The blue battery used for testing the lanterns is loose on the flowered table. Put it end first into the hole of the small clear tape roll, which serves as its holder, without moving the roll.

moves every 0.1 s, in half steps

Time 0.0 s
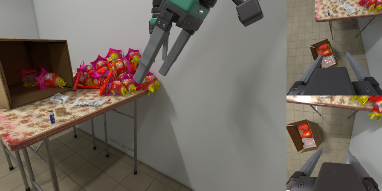C519 R519517405500600500559500581080e560412391 L507516327461588528558500581080e576436277

hold
B501501495
B502502484
B505503468
B507505452
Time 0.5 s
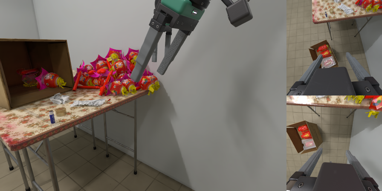C519 R522517409500600500564500577080e562412392 L506516332463588530563500578080e572436278

B509506439
B510508430
B511508426
B511508427
B510507431
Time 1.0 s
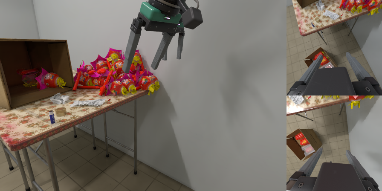C519 R537517423500600500581500559080e570412397 L501516352471588539580500559080e553436283

B509506440
B507505452
B505503467
B502502484
hold
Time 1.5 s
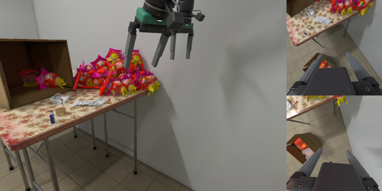C519 R545517429500600500588500548080e577412398 L501516363477588542587500549080e542436289

hold
hold
hold
hold
R500504500 L500502500
R500510500e500510500 L500510500e500510500
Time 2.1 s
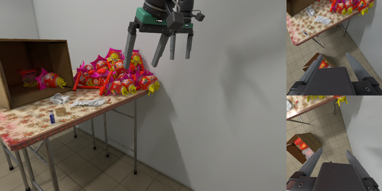C519 R545517429500600500587500549080e577413398 L501516362477588542587500549080e543436288

R500518500e498518502 L500518500e500520500
R498528500e496526503 L500528500e500530500
R500536500e498536500 L500536500e500538500
R500546500e504548497 L500546500e500544500
R500554500e505558495 L500554500e498550502
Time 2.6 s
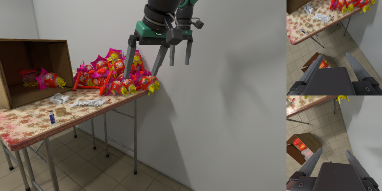C519 R545524428500600500587500548080e577419398 L501524362477588542587500549080e543442289

R500562500e509566492 L500560500e498554502
R500566500e507566493 L500564500e499556504
R498564502e505560495 L500562500e498556502
R498558502e502556500 L500556500e498554502
R498558502e500554500 L500556500e500554500
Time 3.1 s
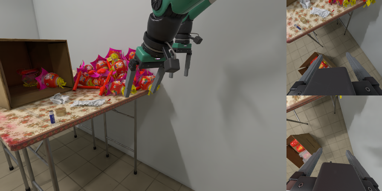C519 R546538428499600501587500548080e578433397 L501537362477588542587500549080e542455289

R498556502e500554500 L500554500e500554500
R498556502e500554500 L500554500e500554500
R498556502e500554500 L500554500e500554500
R498556502e500554500 L500554500e500554500
R498558500e500554500 L500556500e500554500
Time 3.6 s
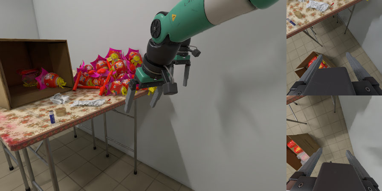C519 R546550428499600501587500548080e578446397 L501550362477588542587500549080e542467289

R498558500e500554500 L500556500e500554500
R498558500e500556498 L500556500e500554500
R498558502e502556500 L500556500e500554500
R498558502e502556500 L500556500e500554500
R498558502e500554500 L500556500e500554500
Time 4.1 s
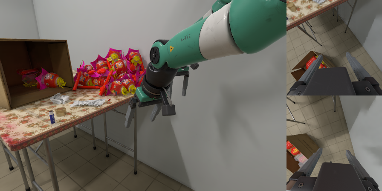C519 R545563428499600501587500548080e578458397 L501563362477588542587500549080e542480289

R498556502e500554500 L500554500e500554500
R498558502e502556500 L500556500e500554500
R498558502e502556500 L500556500e500554500
R498560500e502556498 L500556500e500554500
R498558500e500554500 L500556500e500554500
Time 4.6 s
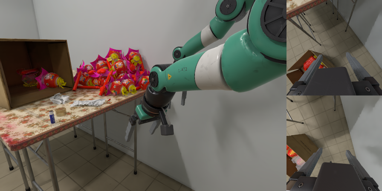C519 R545576428499600501587500548080e578471397 L501575362477588542587500549080e542492289

R498556500e500554500 L500554500e500554500
R498556502e500554500 L500556500e500554500
R498556502e500554500 L500554500e500554500
R498556502e500554500 L500554500e500554500
R498556502e500554500 L500552500e500554500
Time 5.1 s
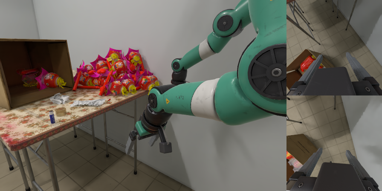C519 R545588428499600501587500548080e578483397 L501587362477588542587500549080e542505289

R498552502e498550502 L500548500e502554498
R498544500e491538508 L500542500e501550496
R498534500e491528508 L500534500e502540498
R498522500e495520505 L500524500e500526498
R500514500e500514500 L500514500e500514500
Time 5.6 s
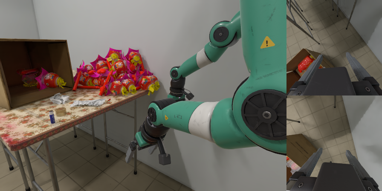C519 R545596429500600500587500548080e576492398 L501595362477588542587500549080e543515288

hold
hold
hold
L480486503503496504500
L457470507505492505500
L427450512510486511500
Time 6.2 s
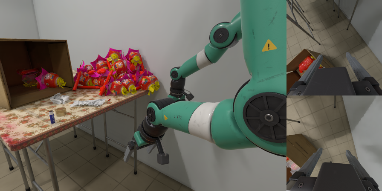C519 R545597429500600500587500548080e577493398 L498593363475587543586500551080e543516289

L408438517512482512500
L396430519514478514500
L392428519514478514500
L391430518515478516500
L391432518515478516500
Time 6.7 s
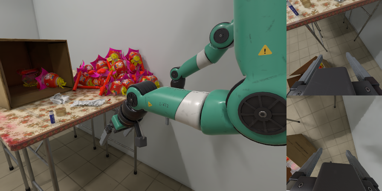C519 R545597429500600500587500548080e577493398 L476579367460579547578502563080e544517297

L389434518515478516500
L387436518515478516500
L385438518515478516500
L385442516515478516500
L385444516514478514500
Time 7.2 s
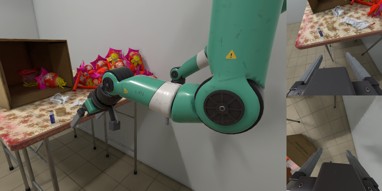C519 R545597429500600500587500548080e577493398 L451564372444568547566502575080e535519306

L387448516512480514500
L399456516512482512500
L417466511510486511500
L443478509507490507500
L464486504503492506500
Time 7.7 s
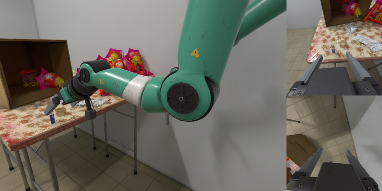C519 R545597429500600500587500548080e577493398 L430555375433559545556500583080e523519314

L482494503
L494498501500498502500
hold
hold
hold
hold
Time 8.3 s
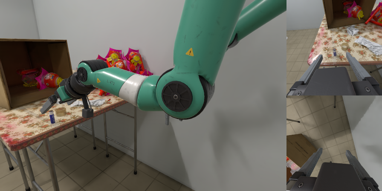C519 R545597429500600500587500548080e577493398 L428554376431557544554500584080e522519315

L489512508500500500465
L478526516
L465536524
L462540526
L464536526
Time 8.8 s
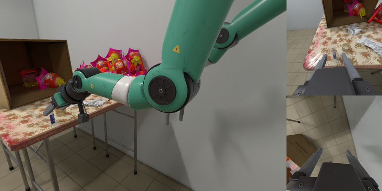C519 R545597429500600500587500548080e577493398 L422561380431557544554500584045e517517319

L469530521
L478520516
L485514508
hold
hold
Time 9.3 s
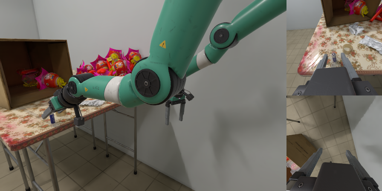C519 R545597429500600500587500548080e577493398 L418565383431557544554500584045e511515323

L500500500
hold
hold
L500500500500500500460
L500500500500500500460
L500500500500500500460
L500500500500500500462
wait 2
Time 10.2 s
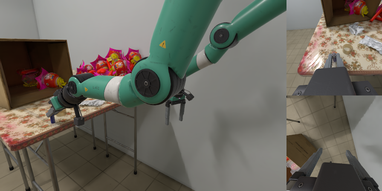C519 R545597429500600500587500548080e577493398 L418565383431557544554500584013e511515323

L500492502
L501478504500502500500
L500462512500506500500
L498448525500508500500
L495448545502510500500
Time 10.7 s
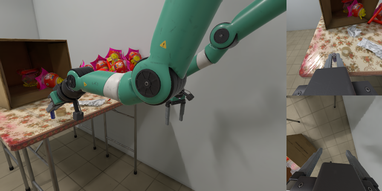C519 R545597428500600500587500548080e577493398 L418559384432557546556500583013e511515323

L493460568500510500500
L494478574500510500500
L495496568500510500500
L498506549
L499510533
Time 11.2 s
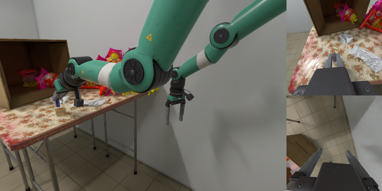C519 R545597429500600500587500548080e577493398 L417555399436557551562500578013e505512330

L499506516500502500500
hold
hold
hold
hold
L502510500
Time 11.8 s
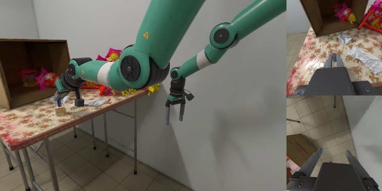C519 R545597429500600500587500548080e577493398 L417555401436557551563500578013e504511331

L502522498
L502534498
L500538498
L500534500
L500530500
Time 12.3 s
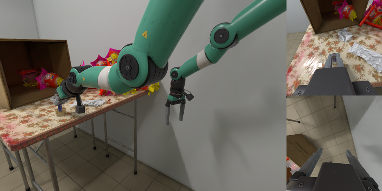C519 R545597429500600500587500548080e577493398 L417562400436557551563500578013e503510332

L500520500
L500512500
L500506500
hold
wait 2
L500502500500500500523
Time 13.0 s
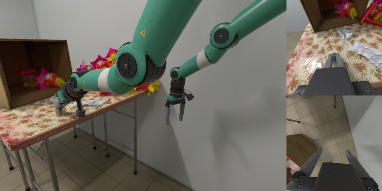C519 R545597429500600500587500548080e577493398 L417565400436557551563500578013e502510333

hold
hold
L500500500
hold
hold
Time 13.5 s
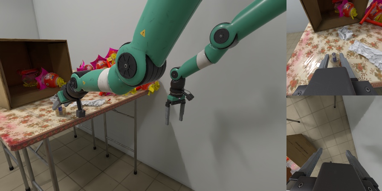C519 R545597429500600500587500548080e577493398 L417565400436557551563500578036e502510333

L507492495
L521474482
L541456467
L561444452
L568442446
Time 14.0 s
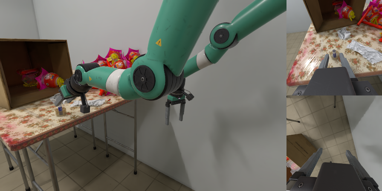C519 R545597428500600500587500548080e577493398 L425557394436557551563500578036e510515326

L563448451
R500500500 L545464464
L523482482
hold
hold
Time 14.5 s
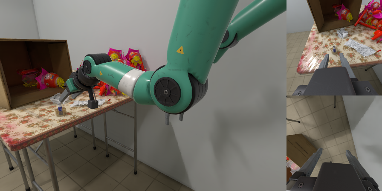C519 R545597429500600500587500548080e577493398 L432551388436557551563500578036e519518318

hold
hold
hold
hold
hold
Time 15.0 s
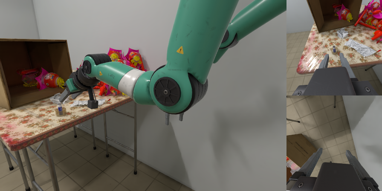C519 R545597429500600500587500548080e577493398 L432551388436557551563500578036e519518319

hold
hold
hold
hold
hold
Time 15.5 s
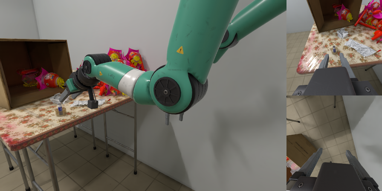C519 R545597429500600500587500548080e577493398 L432551388436557551563500578036e519518319

done
